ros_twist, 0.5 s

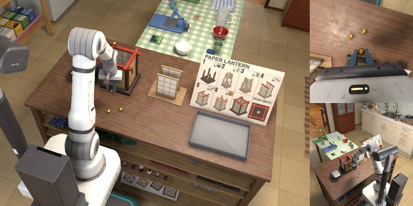R 474 64 130, 0 0 -100, -30 95 0, 20. Base. Camera -476 -407 1282, 63 16 -76, 31 -95 6

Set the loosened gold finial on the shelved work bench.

twist: {linear: {x: -0.017, y: 0.003, z: -0.184}, angular: {x: 0.00, y: -0.01, z: -0.48}}
gripper: {position: 0.000}
cmd_vel: {linear: {x: 0.000, y: 0.000}, angular: {z: 0.000}}
